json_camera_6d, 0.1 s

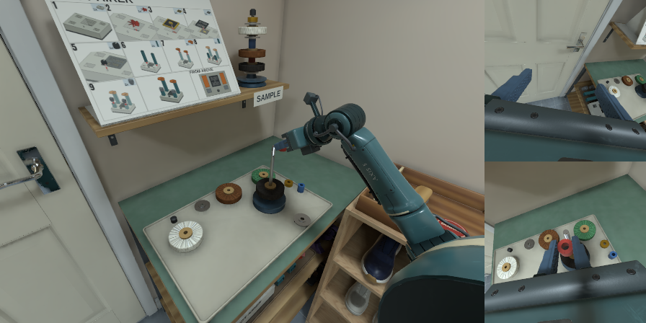R 119 -49 621, -44 16 88, 84 -29 47, 24. L -530 100 74, -24 -5 97, 95 -21 23, 110. Base. Head -27 32. Camera 552, 0 -85 -53
{"right": {"position": [0.119, -0.049, 0.621], "rotation": [-0.330, -0.944, 0.009, 0.836, -0.288, 0.467], "gripper": 0.024}, "left": {"position": [-0.530, 0.100, 0.074], "rotation": [-0.190, -0.977, -0.097, 0.952, -0.207, 0.227], "gripper": 0.110}, "base": [0.000, 0.000, 0.000], "head": [-0.464, 0.563]}

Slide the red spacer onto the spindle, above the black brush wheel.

{"right": {"position": [0.108, -0.058, 0.638], "rotation": [-0.330, -0.944, 0.008, 0.836, -0.288, 0.467], "gripper": 0.000}, "left": {"position": [-0.530, 0.100, 0.074], "rotation": [-0.190, -0.977, -0.097, 0.952, -0.207, 0.227], "gripper": 0.110}, "base": [0.000, 0.000, 0.000], "head": [-0.464, 0.563]}
